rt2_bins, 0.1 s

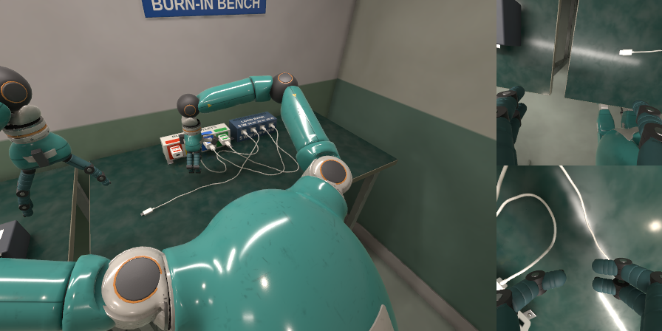R 499 -49 71, -1 2 -100, -82 57 2, 27, tips 0 -23 129, 12 22 131, -12 22 131. L 391 301 224, -1 0 -100, 0 -100 0, 126, tips 0 75 145, 12 -74 147, -12 -74 147. Base. Camera -142 193 600, 63 -47 -62, -58 -81 2

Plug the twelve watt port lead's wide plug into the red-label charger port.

0 122 149 126 127 128 145 199 128 128 128 128 128 128 128 128 128 128 128 128 128 128 128 0 128 128 128 128 128 128 128 128 128 128 128 128
